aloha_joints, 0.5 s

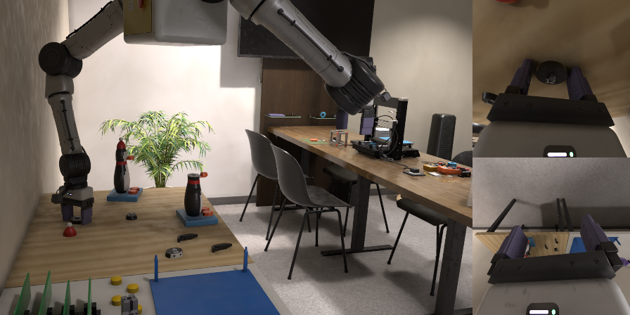R joints 46 20 -56 87 48 -100 51, 536 -103 1136, 0 0 -100, 0 -100 0, 94. L joints -56 28 -32 78 -34 -23 111, -210 293 814, 0 0 -100, -64 76 0, 63. Torso joints 653. Base. Camera -377 -1110 1323, 45 87 -22, 89 -45 4
[-0.973, 0.483, -0.555, 1.367, -0.586, -0.395, 1.941, 0.67, 0.808, 0.354, -0.984, 1.521, 0.840, -1.740, 0.885, 1.00, 0.653, 0.000, 0.000, 0.000]

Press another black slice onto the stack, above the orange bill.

[-0.976, 0.485, -0.553, 1.372, -0.585, -0.395, 1.940, 0.41, 0.808, 0.354, -0.984, 1.521, 0.840, -1.740, 0.885, 1.00, 0.653, 0.000, 0.000, 0.000]
